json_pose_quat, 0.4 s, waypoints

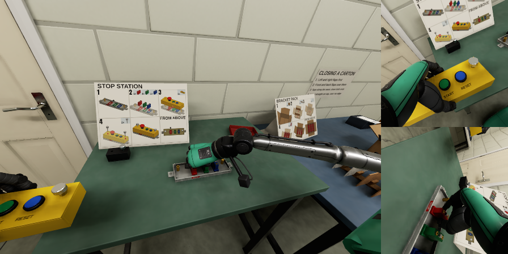R 455 -185 912, 49 -5 -87, 13 99 2, 9, tips 15 30 124, 15 64 125, 7 45 63, -10 43 57, -22 41 52. L 383 233 1012, -6 -30 -95, -99 16 1, 68, tips 15 -5 125, 21 -88 125, 4 -88 126, -13 -87 122, -28 -89 108. Base. Camera 151 -33 1300, 78 -33 -53, -36 -93 5
{"right": {"position": [0.455, -0.185, 0.912], "rotation": [0.254, 0.068, 0.965, -0.006], "gripper": 0.009, "thumb": [0.015, 0.030, 0.124], "index": [0.015, 0.064, 0.125], "middle": [0.007, 0.045, 0.063], "ring": [-0.010, 0.043, 0.057], "little": [-0.022, 0.041, 0.052]}, "left": {"position": [0.383, 0.233, 1.012], "rotation": [0.121, 0.639, -0.753, 0.099], "gripper": 0.068, "thumb": [0.015, -0.005, 0.125], "index": [0.021, -0.088, 0.125], "middle": [0.004, -0.088, 0.126], "ring": [-0.013, -0.087, 0.122], "little": [-0.028, -0.089, 0.108]}, "base": [0.000, 0.000, 0.000]}

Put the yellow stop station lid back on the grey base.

{"right": {"position": [0.454, -0.186, 0.920], "gripper": 0.014, "thumb": [0.015, 0.026, 0.124], "index": [0.015, 0.067, 0.125], "middle": [0.007, 0.042, 0.071], "ring": [-0.010, 0.040, 0.065], "little": [-0.021, 0.039, 0.059]}, "left": {"position": [0.384, 0.225, 1.012], "gripper": 0.053, "thumb": [0.017, -0.041, 0.120], "index": [0.021, -0.068, 0.123], "middle": [0.005, -0.079, 0.125], "ring": [-0.012, -0.082, 0.121], "little": [-0.027, -0.088, 0.108]}}
